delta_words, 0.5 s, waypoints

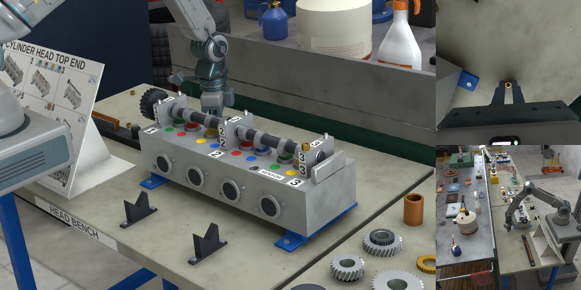R -61 696 1534, 0 100 0, 17 0 98, 14. Base. Camera 712, -4 43 90, 100 9 0

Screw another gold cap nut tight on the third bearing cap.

R right 4 up 28 near 8 ccw 4 close 6 B500500500
